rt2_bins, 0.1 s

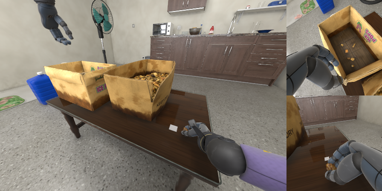R 641 -2 21, 35 61 -71, 86 -51 -1, 14, tips 17 21 106, 26 51 107, 7 51 107. L 595 571 373, 21 -48 -85, 10 -86 51, 25, tips 16 -20 106, 26 -61 106, 7 -61 106. Camera 296 41 357, 78 39 -48, 44 -90 0

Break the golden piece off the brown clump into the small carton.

0 128 128 128 128 128 128 255 128 126 128 128 129 129 128 128 128 128 128 128 128 128 128 178 128 128 128 128 128 128 128 128 128
